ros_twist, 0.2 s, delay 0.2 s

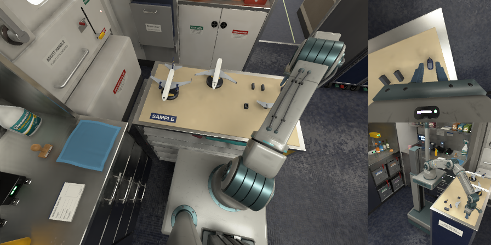R 656 -295 47, 0 0 -100, -24 -97 0, 30. Base. Camera -14 162 689, 45 9 -89, 19 -98 0

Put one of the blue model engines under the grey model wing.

twist: {linear: {x: 0.000, y: 0.000, z: 0.000}, angular: {x: 0.00, y: 0.00, z: 0.00}}
gripper: {position: 0.030}
cmd_vel: {linear: {x: 0.000, y: 0.000}, angular: {z: 0.00}}
